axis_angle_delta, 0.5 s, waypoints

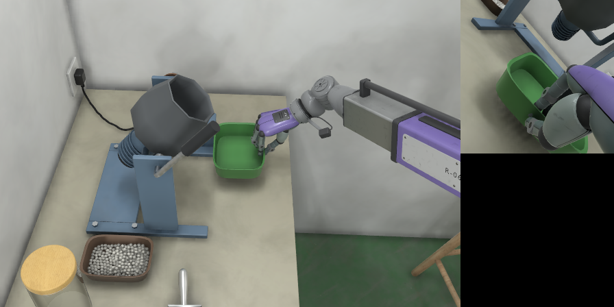R 509 -472 62, 24 -1 -97, 95 23 23, 0, tips 16 41 121, 20 54 121, 4 51 122, -12 49 119, -28 51 106. Camera 575 469 1010, 1 -70 -71, -100 -4 2

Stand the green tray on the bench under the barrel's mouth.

position: 8.2 7.9 -0.7; rotation: 0.02 0.01 1.00 2.5; thumb: 0.3 3.0 -1.7; index: -0.1 -1.9 -0.8; middle: 0.1 -0.8 -0.5; ring: 0.1 -0.3 -0.1; little: 0.0 0.0 0.0
